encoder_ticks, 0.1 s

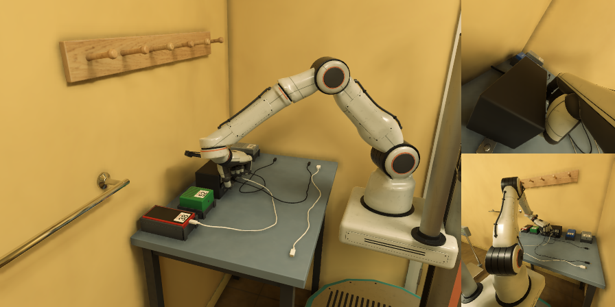R joints -28 35 92 -75 100 103, 607 86 32, 1 -22 -97, 3 -97 22, 0, tips 21 53 153, 25 84 156, 9 62 90, -14 58 81, -31 59 73. Torso joints 417. Base. Camera 70 1157 620, 42 -83 -36, -90 -45 -2
1735,2449,3093,1200,3183,3219,0,21,53,153,25,84,156,9,62,90,-14,58,81,-31,59,73,417,0,0,2048

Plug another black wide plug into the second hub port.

1738,2462,3071,1196,3191,3208,0,28,76,140,31,59,141,9,64,89,-14,60,79,-31,60,72,417,0,0,2048
